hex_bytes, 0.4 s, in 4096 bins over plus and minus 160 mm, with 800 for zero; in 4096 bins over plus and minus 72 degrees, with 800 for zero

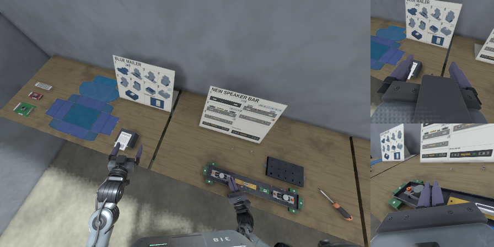R 279 890 -11, -20 16 97, 98 0 20, 8. L -266 633 135, 0 46 89, 99 15 -8, 94. Base. Head -4 68. Camera 945, 0 93 38, 100 0 0

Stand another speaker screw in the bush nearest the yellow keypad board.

7D1802809800800800FFF800800800800800800000800800800800800
